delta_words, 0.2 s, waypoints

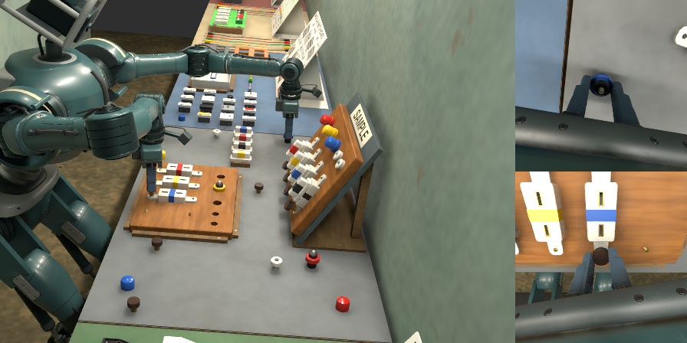R -205 733 1298, 2 100 0, 22 0 -98, 21. L 161 761 1741, 6 100 0, -1 0 -100, 30. Base. Camera 1595, 4 46 89, 100 -8 0

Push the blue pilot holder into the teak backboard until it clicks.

R down 2 cw 29 close 21 L right 0 tipaway 0 close 30 B500500500
